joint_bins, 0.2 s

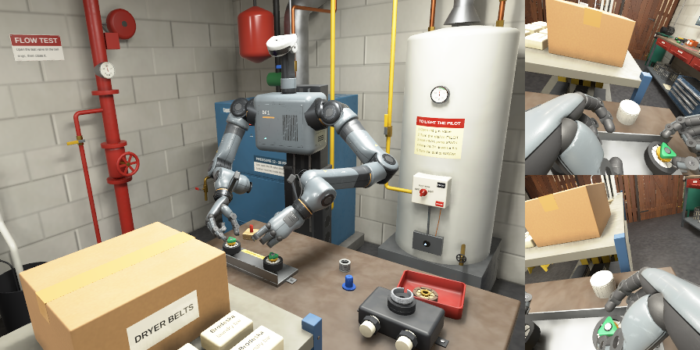R joints 29 13 -47 92 3 -54 101, 622 94 927, 17 71 -69, 94 -33 -11, 19, tips 16 21 123, 26 70 125, 6 44 74, -13 40 66. L joints 17 52 -19 101 74 -46 42, 621 216 948, -1 -74 -67, -99 -7 9, 20, tips 17 -21 108, 26 -71 109, 6 -44 75, -13 -40 66. Torso joints 697. Camera 1458 803 1443, -79 -54 -28, -55 83 -5

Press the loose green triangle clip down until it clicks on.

126 124 127 128 113 124 136 51 128 128 128 128 128 128 128 128 129 128 128 128 128 128 128 128 128 128 128 53 128 128 128 128 128 128 128 128 128 128 128 128 128
